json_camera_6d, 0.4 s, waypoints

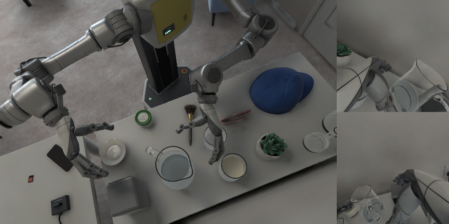R -172 106 560, 82 27 50, -5 91 -41, 104, tips 8 -16 129, 25 118 132, 6 119 132, -11 119 128. L 84 113 646, -57 77 28, -74 -63 24, 104, tips 8 21 127, 25 -123 129, 7 -123 129, -11 -124 126. Camera 773, -13 -42 -90
{"right": {"position": [-0.172, 0.106, 0.560], "rotation": [0.564, -0.317, -0.763, -0.049, 0.909, -0.413], "gripper": 0.104, "thumb": [0.008, -0.016, 0.129], "index": [0.025, 0.118, 0.132], "middle": [0.006, 0.119, 0.132], "ring": [-0.011, 0.119, 0.128]}, "left": {"position": [0.084, 0.113, 0.646], "rotation": [-0.365, 0.073, -0.928, -0.738, -0.631, 0.240], "gripper": 0.104, "thumb": [0.008, 0.021, 0.127], "index": [0.025, -0.123, 0.129], "middle": [0.007, -0.123, 0.129], "ring": [-0.011, -0.124, 0.126]}}

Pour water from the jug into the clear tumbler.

{"right": {"position": [-0.172, 0.106, 0.560], "rotation": [0.564, -0.317, -0.763, -0.049, 0.909, -0.413], "gripper": 0.104, "thumb": [0.008, -0.017, 0.129], "index": [0.024, 0.119, 0.132], "middle": [0.006, 0.118, 0.132], "ring": [-0.011, 0.119, 0.128]}, "left": {"position": [0.064, 0.141, 0.651], "rotation": [-0.365, 0.074, -0.928, -0.738, -0.631, 0.240], "gripper": 0.104, "thumb": [0.008, 0.021, 0.127], "index": [0.025, -0.123, 0.128], "middle": [0.007, -0.123, 0.130], "ring": [-0.011, -0.124, 0.126]}}
